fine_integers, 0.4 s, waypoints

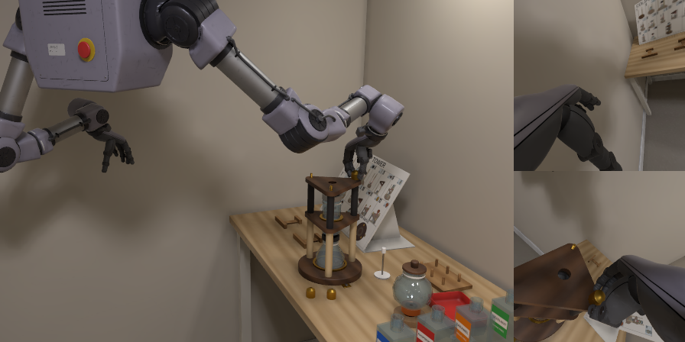R 530 -449 303, -1 -2 -100, 58 81 -2, 24, tips 16 28 124, 22 67 125, 5 67 125, -12 42 56, -28 39 51. L 333 306 292, 0 -1 -100, -100 1 0, 96, tips 15 12 123, 26 -105 124, 5 -106 125, -16 -106 122, -40 -102 103. Base. Camera -827 -835 706, 85 45 -27, 47 -88 -1
52994,-44912,30313,-9561,-29846,287,2378,1563,2784,12408,2222,6657,12510,500,6667,12492,-1172,4239,5616,-2759,3945,5111,33325,30621,29156,22131,-22243,115,9600,1501,1198,12309,2592,-10543,12444,500,-10619,12530,-1612,-10634,12168,-3972,-10203,10318,0,0,0

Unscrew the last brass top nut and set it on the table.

53126,-44621,30385,-21480,-22865,95,2875,1613,2565,12412,2229,6930,12515,500,6866,12490,-1172,4089,6117,-2759,3844,5461,33291,30630,29136,22212,-22217,8,9600,1500,1195,12310,2592,-10540,12445,500,-10616,12531,-1612,-10633,12168,-3972,-10201,10319,-2,13,-3
